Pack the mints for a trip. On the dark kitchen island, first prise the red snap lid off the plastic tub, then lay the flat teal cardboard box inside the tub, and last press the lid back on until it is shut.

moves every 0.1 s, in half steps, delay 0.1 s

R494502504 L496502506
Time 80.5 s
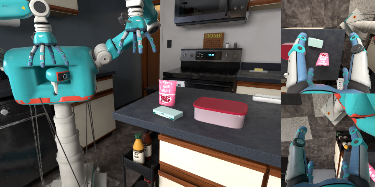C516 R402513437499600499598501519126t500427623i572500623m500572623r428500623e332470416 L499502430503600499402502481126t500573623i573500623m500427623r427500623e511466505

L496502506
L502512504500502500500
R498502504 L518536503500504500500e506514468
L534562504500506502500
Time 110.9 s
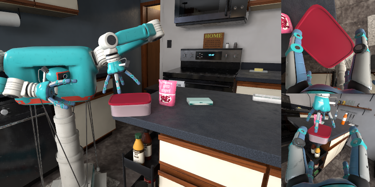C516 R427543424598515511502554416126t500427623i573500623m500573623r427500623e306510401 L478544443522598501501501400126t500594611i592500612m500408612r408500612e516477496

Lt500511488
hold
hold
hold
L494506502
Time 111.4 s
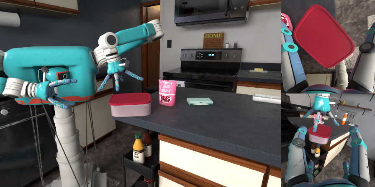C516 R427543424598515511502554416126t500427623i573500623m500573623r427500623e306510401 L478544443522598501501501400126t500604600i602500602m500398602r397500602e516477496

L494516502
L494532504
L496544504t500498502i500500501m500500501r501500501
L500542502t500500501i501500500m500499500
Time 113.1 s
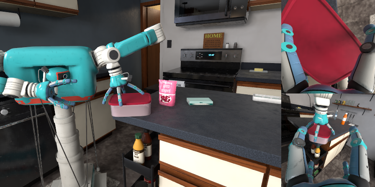C516 R427543424598515511502554416126t500427623i573500623m500573623r427500623e306510401 L480559443521598501501501400126t500595608i596500608m500404608r406500610e517481492

Lt500501500
Li502500498m500498498r496500497
Lt500500499
hold
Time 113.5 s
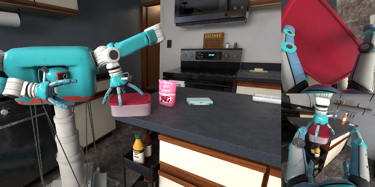C516 R427543424598515511502554416126t500427623i573500623m500573623r427500623e306510401 L480559443521598501501501400126t500594608i594500609m500406609r405500609e517481492

Lt500497502m500502501
Lt500490508m500509507r499500500
Lt500483513i502500499m500516511
Lt500482512i501500500m500518511
Li501500500m500514508
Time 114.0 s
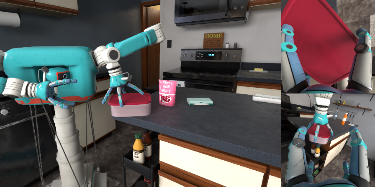C516 R427543424598515511502554416126t500427623i573500623m500573623r427500623e306510401 L480559443522598501501501400126t500581619i596500608m500417617r404500608e517481492

hold
Lt500489505m500513507
Lm500515508
Lt500485506m500521509
Lt500476508i496500503m500536511r504500503
Lt500465509i495500504m500552510r505500504
Lt500460509i495500504m500556509r505500504
Li495500504r505500504
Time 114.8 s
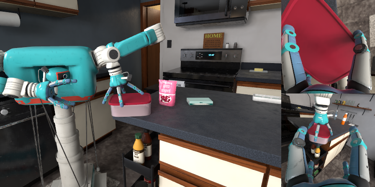C516 R427543424598515511502554416126t500427623i573500623m500573623r427500623e306510401 L480559443522598500501500400126t500580619i592500611m500420619r407500611e517481493

Li495500504m500553508r505500504
Li494500504r506500504
Li494500504r506500504
Li494500504r506500504
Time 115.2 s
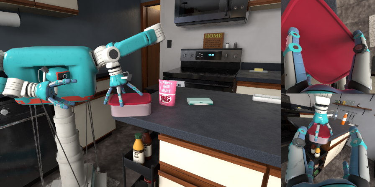C516 R427543424598515511502554416126t500427623i573500623m500573623r427500623e307510401 L480558443522598500501500400126t500580619i586500616m500420619r414500616e517481493

Li494500503r506500503
L496504504i495500503r506500503
L496502504
L496498504i495500502r505500502
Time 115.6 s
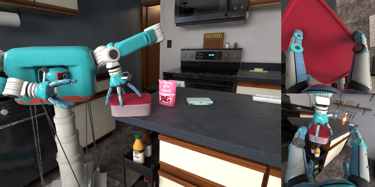C516 R427543424598515511502554416126t500427623i573500623m500573623r427500623e307510401 L480558443522598500501500400126t500580619i581500619m500420619r420500620e517481493

L496494504
L496490504
L496488504i497500502
L496476504
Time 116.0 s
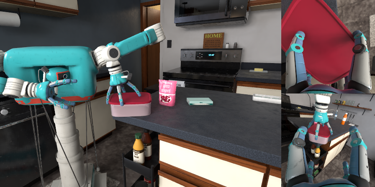C516 R427543424598515511502554416126t500427623i573500623m500573623r427500623e306510401 L480557443522598501501501400126t500580620i577500621m500420619r423500621e517480494

L494466504
L494466504
L494474502
L496486502e495492484
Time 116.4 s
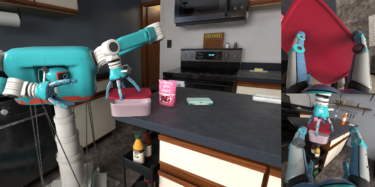C516 R427543424598515511502554416126t500427623i573500623m500573623r427500623e306510401 L480550443522598501501501400126t500580620i577500622m500420619r423500621e517479496

hold
hold
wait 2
L496498502t500460508m500551508
L500492496500498500500
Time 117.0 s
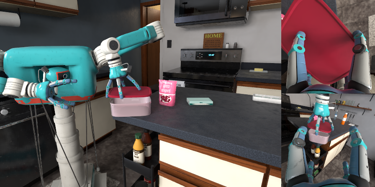C516 R427543424598515511502554416126t500427623i573500623m500573623r427500623e306510401 L480549443522598501501501400126t500579620i577500622m500420619r423500621e516478496

L507484484500494500500
L515478473500492500500
L526478461500486500500
L536482456500478500500
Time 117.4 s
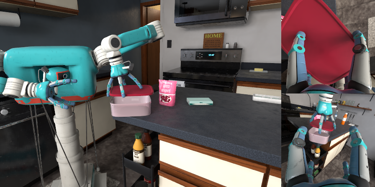C516 R427543424598515511502554416126t500427623i573500623m500573623r427500623e306510401 L484546438522598502506501400126t500579620i577500622m500420619r423500621e516477495

L544492454500470500500
L549498452500466500500
L551500453500464500500
L551502453500464500500
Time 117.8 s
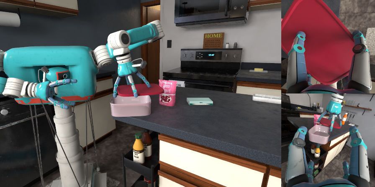C516 R427543424598515511501554416126t500427623i573500623m500573623r427500623e306510401 L495544427520598507528501404126t500579620i577500622m500420619r423500621e515478490

L551502453500464500500e481502435
L551502453498464500500
L553500453498464500500
L550502455500464500500
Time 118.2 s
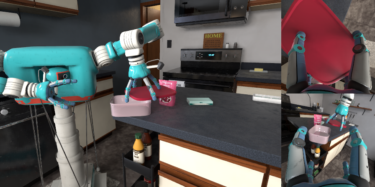C516 R427543424598515511502554416126t500427623i573500623m500573623r427500623e306510401 L507545415517598512554501416126t500579620i577500622m500420619r423500621e513478483

L550504455500466498500
L548506456500466498500
L542518462500470500500
L536534466500476500500
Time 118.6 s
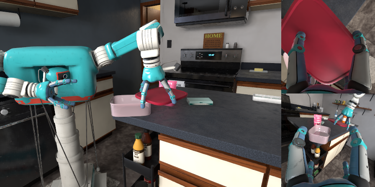C516 R427543424598515511501554416126t500427623i573500623m500573623r427500623e306510401 L519546405514598517574502433126t500579620i577500622m500420619r423500621e510481472

L525548473500484500500
L517558479500490500500
L509558488500494498500
L498556498
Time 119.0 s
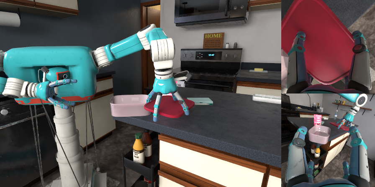C516 R427543424598515511501554416126t500427623i573500623m500573623r427500623e306510401 L526559397511598519582502443126t500579620i577500622m500420619r423500621e508488464

L490550505502502500500
L486544509
L484530509
L481516511
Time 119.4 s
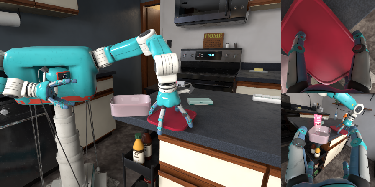C516 R427543424598515511502554416126t500427623i573500623m500573623r427500623e306510401 L527567397511598519583502444126t500579620i577500622m500420619r423500621e508492462

L481508511
hold
hold
hold
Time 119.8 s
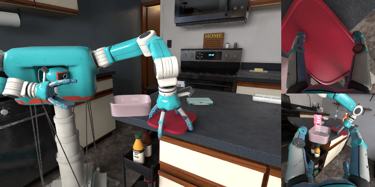C516 R427543424598515511501554416126t500427623i573500623m500573623r427500623e306510401 L527568397511598519583501444126t500579620i577500622m500420619r423500621e508492462

hold
L479512511
L479520511
L479522511
L481522511
L481520511
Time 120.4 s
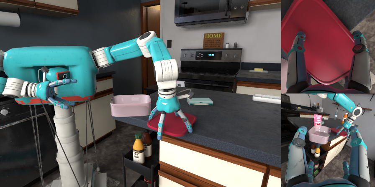C516 R427543424598515511501554416126t500427623i573500623m500573623r427500623e306510401 L527571397511598519583502444126t500579620i577500622m500420619r423500621e508494461

L481516511
hold
hold
hold
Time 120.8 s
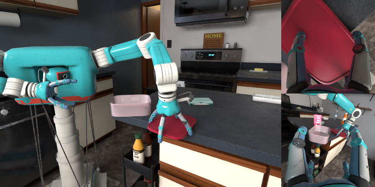C516 R427543424598515511502554416126t500427623i573500623m500573623r427500623e306510401 L527573397511598519583501444126t500579620i577500622m500420619r423500621e508495461

hold
hold
L479508513
hold
Lt500459508i499500500m500550509
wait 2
Lt500470508i501500499m500546509r500500501
Lt500484506i509500495m500524509r492500496
Lt500504498i518500488m500497499r484500489
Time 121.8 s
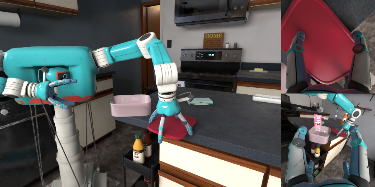C516 R427543424598515511502554416126t500427623i573500623m500573623r427500623e306510401 L527573397511598518583501444126t500580619i579500620m500420619r420500620e508495461

L477506511t500519487i524500482m500479485r478500483
Lt500520485i520500482m500479483r481500484
Lt500517485m500482484r487500488
Lt500509490m500490490r494500493
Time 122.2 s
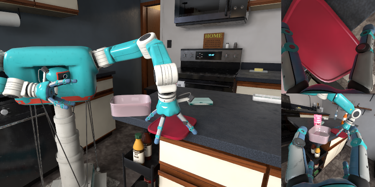C516 R427543424598515511502554416126t500427623i573500623m500573623r427500623e306510401 L527573397511598519583501444126t500600605i602500603m500400604r398500603e508495461

Lt500505494
hold
L481502511
L481496513
L481482513
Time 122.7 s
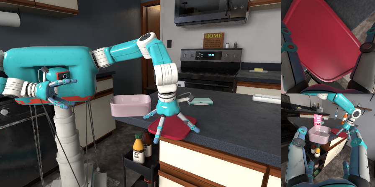C516 R427543424598515511502554416126t500427623i573500623m500573623r427500623e306510401 L527572397511598519583501444126t500605599i603500602m500396600r397500602e508494461

L481460511
L489448517502506502500t500494506i494500506m500508508r506500506
L504450530502508502500t500489509i490500508m500512510r510500508
L526458543500510502500t500491507m500510508
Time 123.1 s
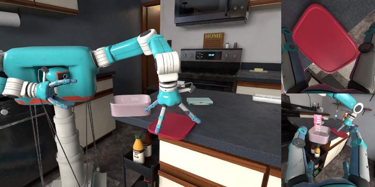C516 R427543424598515511502554416126t500427623i573500623m500573623r427500623e306510401 L529562399511598518582501443126t500596608i597500608m500403607r403500607e509490465

L549466557500510504500i493500504m500508504r507500504e502510500
L563474567500512506500t500504495i490500507m500510507r511500507e506516502
L567474568498512506500t500502496i488500508m500512508r512500508e506520500
L566476570498512506500t500495503m500512508r512500508
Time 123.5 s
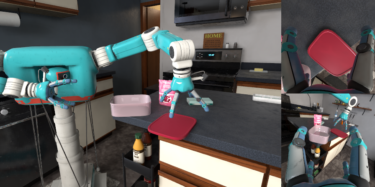C516 R427543424598515511502554416126t500427623i573500623m500573623r427500623e306510401 L546554410508599514579502439126t500593610i586500615m500415616r415500615e514487477

L563476567498512506500t500492506i487500508m500513508r512500508
L560478569498512504500t500487509i495500503m500505503r507500504
L556482569498514504500t500486509i495500503m500505503r505500503
L550488575498514506500t500492505m500502501r503500501
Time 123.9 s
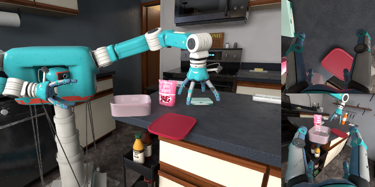C516 R427543424598515511502554416126t500427623i573500623m500573623r427500623e306510401 L565548426506599510574502433126t500578620i576500621m500425622r425500622e518488486

L544498586496512506500t500496502i486500505m500514505r514500505
L539504592496512506500i497500502m500502501r502500501
L537506594496514506500t500497501i498500501m500501500r500500501
L529510596496512506500t500490503i487500503m500513503r512500503
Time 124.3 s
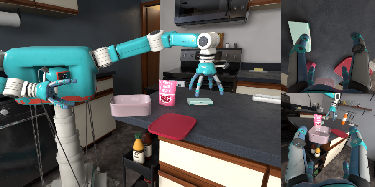C516 R427543424598515511502554416126t500427623i573500623m500573623r427500623e306510401 L577547443503600505570502429126t500575622i571500624m500430624r430500624e521489498

L521518597496508506500t500498501i502500499m500497499r498500499
L507526594496506504500
L487534587496506502500t500503500
L482530573
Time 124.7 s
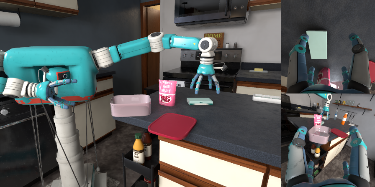C516 R427543424598515511502554416126t500427623i573500623m500573623r427500623e306510401 L580554464500600501565501424126t500573623i572500623m500428624r429500624e521490514

L486520545500502502500
L491510522
hold
hold
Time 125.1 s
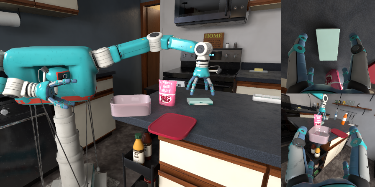C516 R427543424598515511501554416126t500427623i573500623m500573623r427500623e306510401 L579556468499600501565502424126t500573623i572500623m500427623r428500623e520490519

hold
hold
hold
hold
L494500502
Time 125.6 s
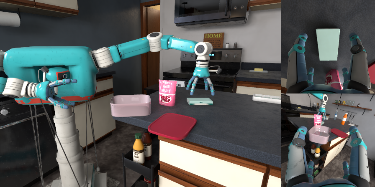C516 R427543424598515511502554416126t500427623i573500623m500573623r427500623e306510401 L579556468499600501565501424126t500573623i572500623m500427623r428500623e520490519

L496498504
L494498506
hold
hold
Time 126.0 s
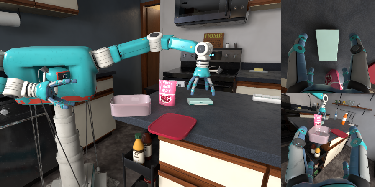C516 R427543424598515511502554416126t500427623i573500623m500573623r427500623e306510401 L579556468499600501565502424126t500573623i572500623m500427623r428500623e520490518

L494504506
L494510506
L494524508500498500500
L494534508
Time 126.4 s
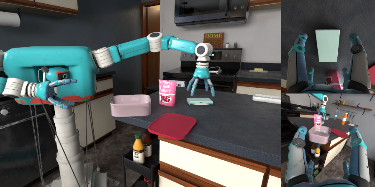C516 R427543424598515511502554416126t500427623i573500623m500573623r427500623e306510401 L580560468499600501565501424126t500573623i572500623m500427623r428500623e521491518

L494528508
L492516506
L492506506
hold
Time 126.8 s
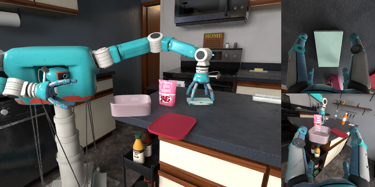C516 R427543424598515511502554416126t500427623i573500623m500573623r427500623e306510401 L580563468499600501565501424126t500573623i572500623m500427623r428500623e521491517

hold
L494508506
L494520506t500499500i499500500m500501500r501500500
L494524506t500495501i493500502m500507502r507500502
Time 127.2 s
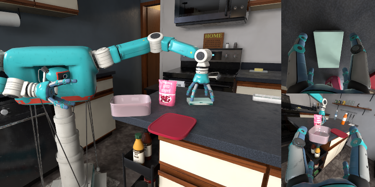C516 R427543424598515511502554416126t500427623i573500623m500573623r427500623e306510401 L580566468499600501565501424126t500572623i572500623m500428623r429500623e521492516

L494520506t500498500i499500500m500502500r501500500
L492510506t500496501i493500502m500506502r507500502
Lt500501499i502500499m500498499r498500499
hold
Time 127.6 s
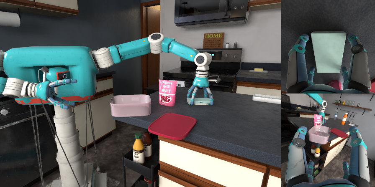C516 R427543424598515511502554416126t500427623i573500623m500573623r427500623e306510401 L580568468499600501565501424123t500568624i567500625m500432625r433500625e521492516

Lt500498499i499500499m500501499r500500499
Lt500495500i497500499m500503499r503500499
Lt500495500i496500500m500504500
Lt500496500i496500500m500504500r504500500
Li496500500m500504500r504500500
Lt500498500i496500500m500504500r505500500
Lt500498500i496500500m500504500r504500500
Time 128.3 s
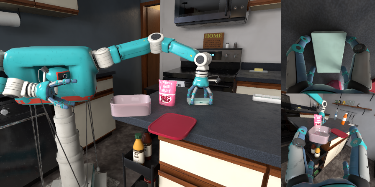C516 R427543424598515511502554416126t500427623i573500623m500573623r427500623e306510401 L580568468499600501565501424109t500562623i561500623m500439624r439500623e521492516

Lt500497500i496500500m500504500r504500500
Li496500500m500504500r504500500
Lt500497500i496500500m500504500r505500500
Lt500497500i496500500m500504500r505500500
Lt500497500i496500500m500499500r499500500
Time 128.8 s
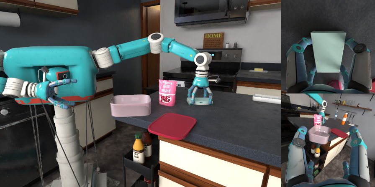C516 R427543424598515511502554416126t500427623i573500623m500573623r427500623e306510401 L580568468499600501565501424102t500558623i557500623m500442623r442500623e521492516

Lt500498500i496500500m500504500r505500500
Lt500491501i485500501m500516501r517500501
Lt500484500i475500499m500527499r528500499
Lt500481500i472500498m500529498r529500498
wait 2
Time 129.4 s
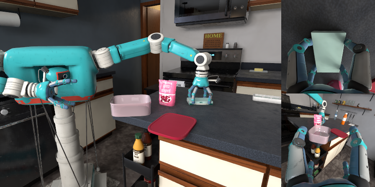C516 R427543424598515511502554416126t500427623i573500623m500573623r427500623e306510401 L580568468499600501565501424096t500555624i554500624m500446624r446500623e521492516

Lr528500497
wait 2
L494494506
L494488504
L492470498
L491452487
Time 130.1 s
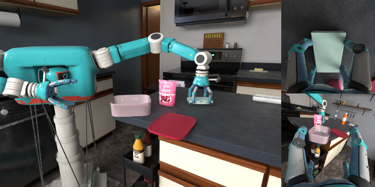C516 R427543424598515511502554416126t500427623i573500623m500573623r427500623e306510401 L580565468499600501565501424096t500555624i554500624m500446624r446500623e521492516

L490440463
L487436441
L480440429e504506382
L472444426502500500500
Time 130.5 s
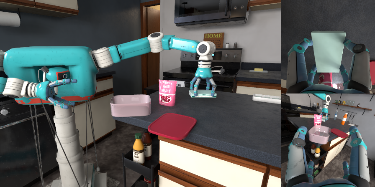C516 R427543424598515511501554416126t500427623i573500623m500573623r427500623e306510401 L578553455499600501565502424096t500555624i554500624m500446624r446500623e521490509

L452450427
L429464434
L417472440
L409478439
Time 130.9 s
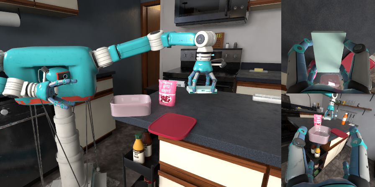C516 R427543424598515511502554416126t500427623i573500623m500573623r427500623e306510401 L567544439500600501566501425096t500555624i554500624m500446624r446500623e520488503

L404484453502498500500
L401488471500496500500
L396492493500494500500
L391496508500492500500e497492480
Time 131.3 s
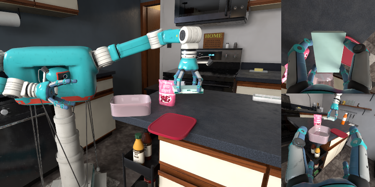C516 R427543424598515511502554416126t500427623i573500623m500573623r427500623e306510401 L546542430500600501567501426096t500555624i554500624m500446624r446500623e520486505

L387498514500490500500e497490484
L389500516500490502500
L389502520500492502500
L391502524500494502500
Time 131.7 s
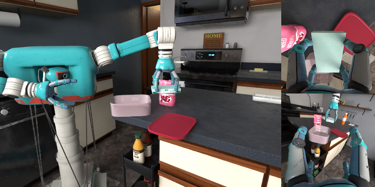C516 R427543424598515511502554416126t500427623i573500623m500573623r427500623e306510401 L522542433500600501572500431096t500555624i554500624m500446624r446500623e520486511

L390504532500496502500
L396506539
L404510539
L410516535502500500500
